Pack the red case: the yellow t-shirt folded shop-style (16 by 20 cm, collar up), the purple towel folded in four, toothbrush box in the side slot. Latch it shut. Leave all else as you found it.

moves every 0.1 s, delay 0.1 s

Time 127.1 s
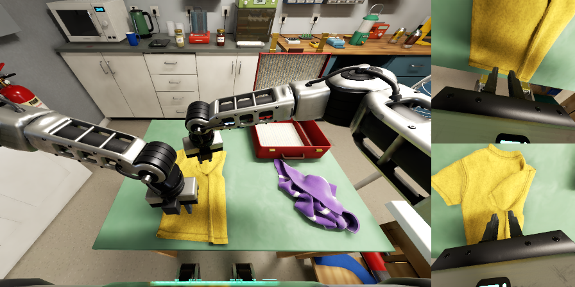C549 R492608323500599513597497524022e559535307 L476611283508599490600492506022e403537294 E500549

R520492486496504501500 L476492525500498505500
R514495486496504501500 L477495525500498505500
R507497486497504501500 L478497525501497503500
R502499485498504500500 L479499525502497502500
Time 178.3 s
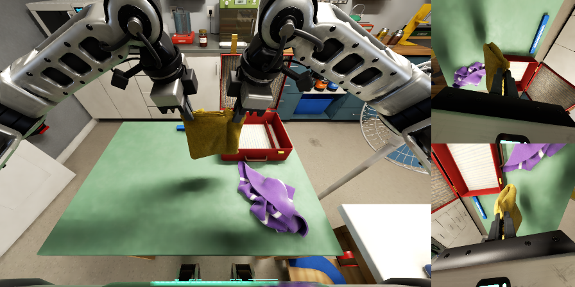C549 R513560323484595526504527404006e586537300 L483560325516596525504474596005e410538298 E500549

hold
hold
hold
hold
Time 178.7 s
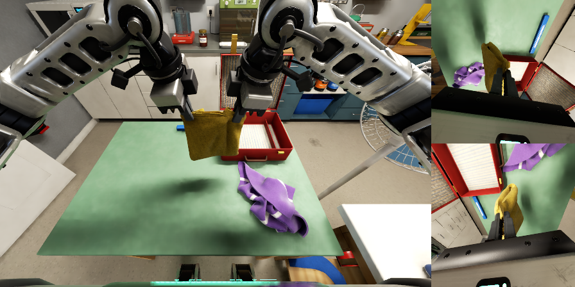C549 R513560323484595526504527404006e586537300 L483560325516596525504474596005e410538298 E500549

hold
hold
hold
hold
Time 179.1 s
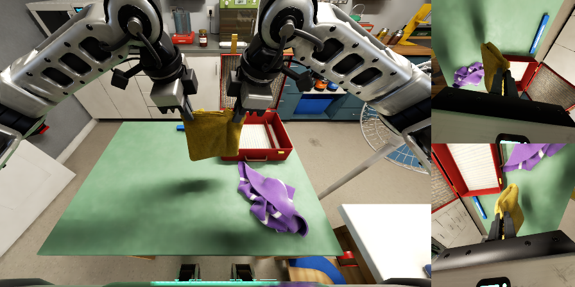C549 R513560323484595526504527404006e586537300 L483560325516596525504474596005e410538298 E500549

hold
hold
L501500500
R504500503501500500500 L504500503501500500500
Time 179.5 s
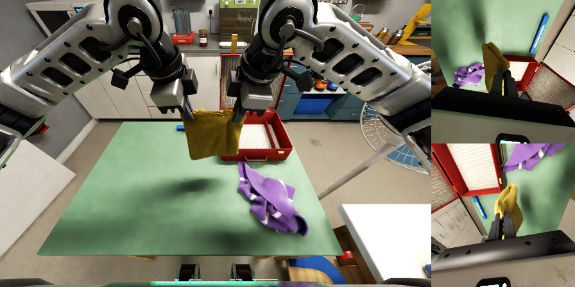C549 R513560323484595526504527404006e586537300 L483560325516596525504474596005e410538299 E500549

R509499507503500500500 L508499507503500500500
R513498511504500501500 L513498511505500500500
R517498515505500501500 L516498514506501500500
R520498518507500500500 L519498518507501499500
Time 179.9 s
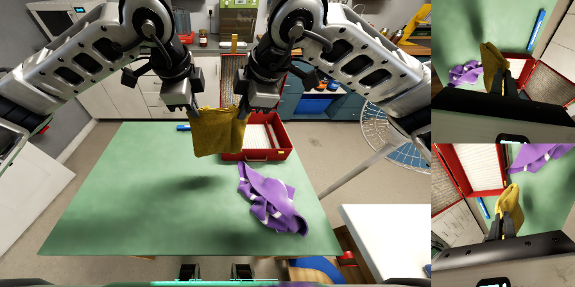C549 R518560328484594531504532405006e592537297 L488560330516594531504468595005e415537301 E500549

R521498519508500500500 L521498520507500499500
R521499520508500501500 L521499520507500499500
R520499521507500501500 L520499521508500499500
R520499522507500501500 L519499521508500500500
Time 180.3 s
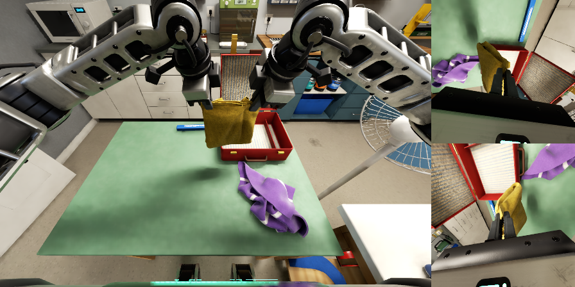C549 R527559337483590541504542409006e599538292 L498559339517590541503458591005e422536304 E500549

R519499522508500500500 L519499521508500500500
R520499522508500500500 L520499522508500499500
R521500523507501500500 L520500523508500500500
R522501524507501500500 L521500524507501500500
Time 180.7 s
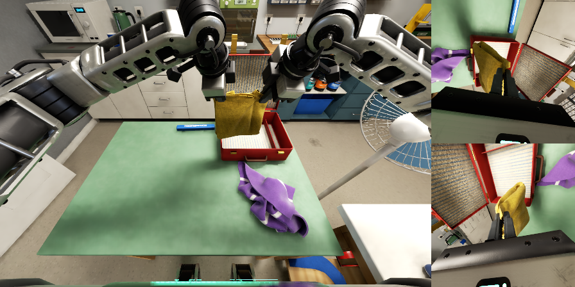C549 R536559347483585550504552414006e605540288 L506559349517585551503448586005e430535306 E500549

R522501525508500500500 L522501525507501500500
R521502525508500500500 L521502525508500500500
R520503525507500500500 L520503525508500499500
R518504525507500500500 L518504525507500499500
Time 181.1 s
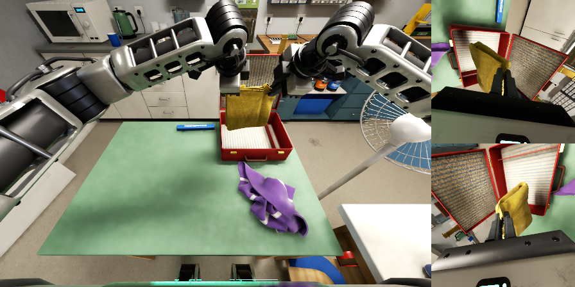C549 R545560358483579559504560420006e608541284 L516560360517579559503440580005e440535307 E500549

R516504525507500500500 L516505525507500500500
R513504524507500500500 L513505524508500500500
R509505523508500500500 L509505523508500500500
R504506522508500500500 L504507522507500500500
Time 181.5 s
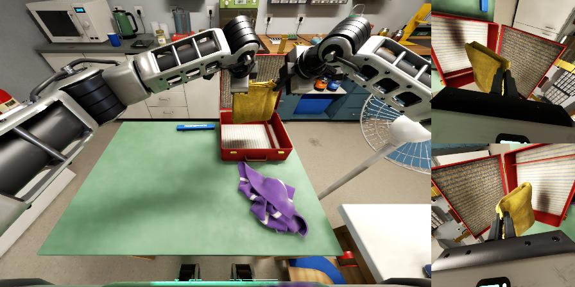C549 R551562369483572567504569427006e609544283 L522562371517572567504431573005e447536307 E500549

R502508521507501501500 L501508521506500499500
R500511520506500501500e496504503 L500512520506500499500
R500515519506500500500 L500516520507500500500
R500519519507500500500 L500520519507500500500
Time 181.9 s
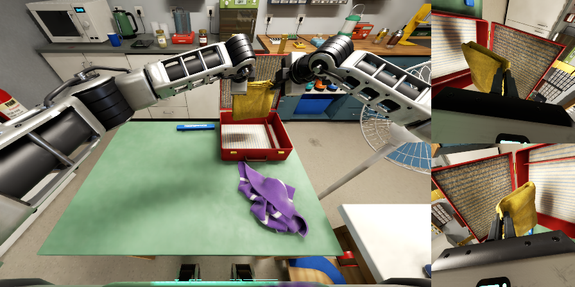C549 R552567378483566573504575434006e607546284 L522567380517565574503425566005e449539306 E500549

R500523519507500500500 L500522518506500500500
R500522517506500500500 L500522517506500500500
R500520514505500500500 L500520515505500500500
R500517510504500500500 L500517510504501500500
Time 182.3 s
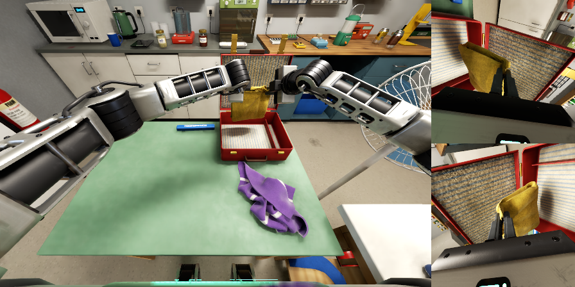C549 R552577385482559579504580441006e604552284 L522577387517559579503420560005e452545305 E500549

R500512507503500500500 L500512507503500500500
R500506504 L499506504502500500500
L500501501
hold
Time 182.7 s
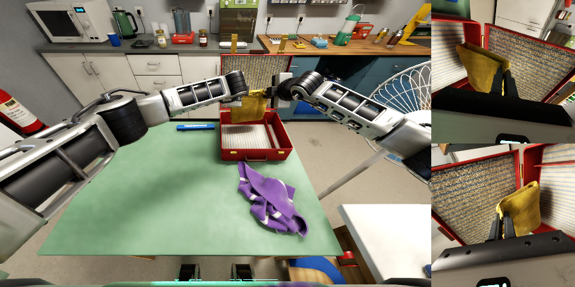C549 R551580387482557580504582442006e603554285 L522580389518557580504418557005e453546305 E500549

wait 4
R500500500501500500500 L500500501
R500502503 L500503503
R500505505 L500506505501499500500
R499509506 L499509508
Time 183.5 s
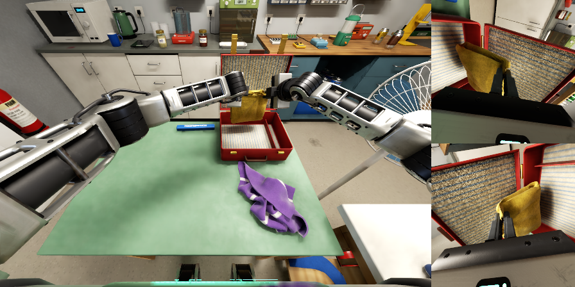C549 R551581389482557580504582443006e602555285 L522581391517557581503418557005e454547305 E500549

R499513507501500500500 L499512508
R500515506 L499515507501500500500
R500515504502500500500 L499516506
R500516503 L500516504
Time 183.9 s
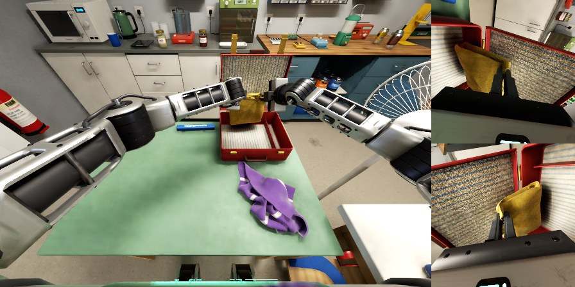C549 R551587391482556581504582444006e600557286 L522587393517556581503418557005e456549304 E500549

R500517501e498504500 L500517501
R499517496499500500500e500503498 L500517497e501505498
R500515492498500500500 L500516493498500500500
R501512487496500500500 L500512487495500500500
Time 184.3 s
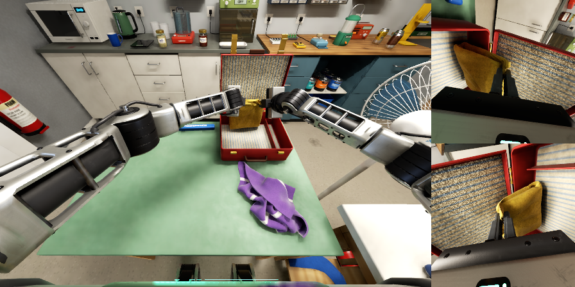C549 R551595390482557580504582443006e600560285 L522595393517557580503418557005e458552302 E500549

R501508484493500500500 L500509483493500500500
R500507481492500500500 L499507481492500500500
R499507480492500500500 L499507480492500500500
R500508481491500500500 L500508481491500500500
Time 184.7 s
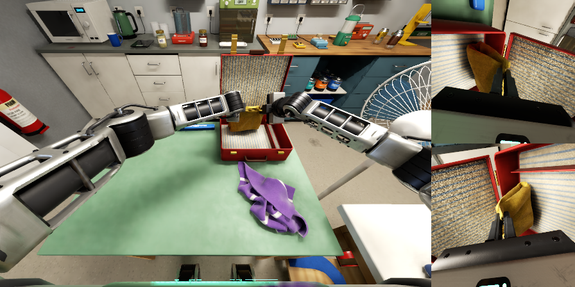C549 R551599382483565574504575434006e602560282 L521599384517566573503425566005e454553303 E500549

R501509482490500500500 L501509482490500500500
R500511483489500500500 L501511482490500500500
R500512483489500500500 L500512482490500500500
R500512483490500500500 L499512483489500500500
